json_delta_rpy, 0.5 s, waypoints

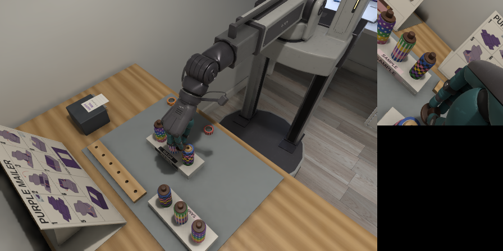R 738 -13 162, 0 -1 -100, 100 -1 0, 6, tips 16 37 122, 24 58 122, 7 59 123, -8 28 65, -17 31 57. Base. Camera 1087 303 805, -49 -41 -77, -62 78 -1

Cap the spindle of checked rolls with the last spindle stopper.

{"arm": {"position": {"x": -22.6, "y": 8.2, "z": 6.6}, "rotation": {"roll": 0.4, "pitch": 0.3, "yaw": 0.5}, "grip": 0.00, "thumb": {"thumb_x": 1.7, "thumb_y": 13.6, "thumb_z": -5.0}, "index": {"index_x": -1.4, "index_y": -6.7, "index_z": -2.0}, "middle": {"middle_x": -0.5, "middle_y": -6.6, "middle_z": -3.0}, "ring": {"ring_x": -0.1, "ring_y": 0.0, "ring_z": -1.2}, "little": {"little_x": 0.4, "little_y": 0.1, "little_z": 0.7}}, "base": {"forward": -0.1, "left": 0.1, "turn_left": 0.0}}
